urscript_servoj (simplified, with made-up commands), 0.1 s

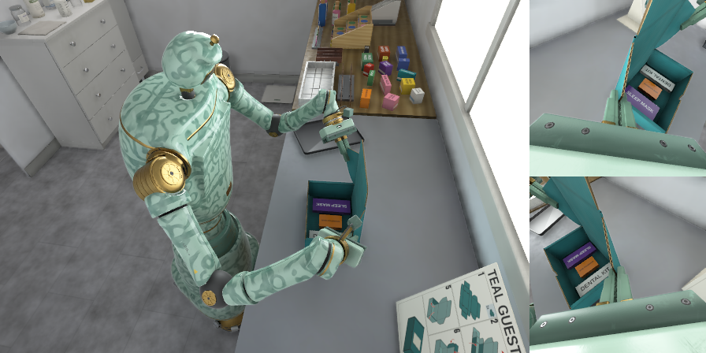R joints 47 34 -12 96 109 -101 -9, 585 -215 162, 36 70 -61, 90 -44 3, 2. L joints 42 18 -14 112 86 -106 14, 562 110 161, 46 -63 -63, -82 -57 -3, 2. Torso joints 265. Base. Camera 510 -737 927, -20 67 -72, 98 21 -7
right: servoj([0.8145, 0.5968, -0.2091, 1.6802, 1.9058, -1.7550, -0.1529])
right: rq_move(251)
left: servoj([0.7366, 0.3103, -0.2488, 1.9538, 1.5061, -1.8535, 0.2393])
left: rq_move(250)
set_torso([0.265])
set_base([0.000, 0.000, 0.0000])

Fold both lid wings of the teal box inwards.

right: servoj([0.6439, 0.5784, -0.1583, 1.9531, 1.5719, -1.6001, 0.1139])
right: rq_move(255)
left: servoj([0.6317, 0.2249, -0.3156, 2.1305, 1.1375, -1.8421, 0.5007])
left: rq_move(255)
set_base([0.000, 0.000, -0.0005])
